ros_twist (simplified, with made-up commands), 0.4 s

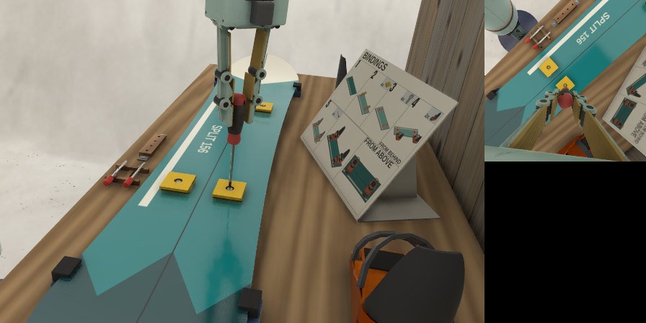R 15 -730 188, 2 3 -100, 61 -79 -1, 32. Base. Camera -764 -834 483, 88 10 -46, 14 -99 7

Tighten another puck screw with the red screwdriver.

twist: {linear: {x: -0.003, y: 0.008, z: -0.009}, angular: {x: -0.02, y: 0.00, z: -1.25}}
gripper: {position: 0.024}
cmd_vel: {linear: {x: 0.000, y: 0.000}, angular: {z: 0.000}}
